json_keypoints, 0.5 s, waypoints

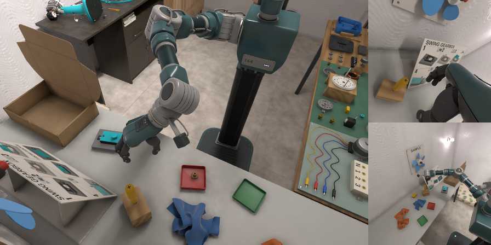R 700 -219 1082, -4 -3 -100, 59 -81 1, 62, tips 15 8 124, 24 85 126, 6 85 125, -10 40 66, -22 40 59. Base. Camera 1000 -4 1645, -62 -20 -76, -36 93 5
{"arm": {"points": [704.3, -214.7, 1202.1, 675.7, -185.8, 1082.1, 723.5, -251.9, 1082.5], "thumb": [15.1, 8.4, 124.2], "index": [24.3, 84.7, 125.6], "middle": [5.9, 85.2, 124.9], "ring": [-9.9, 40.2, 65.7], "little": [-21.8, 39.6, 59.1]}, "base": [0.0, 0.0, 0.000]}

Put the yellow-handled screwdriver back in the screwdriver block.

{"done": true}
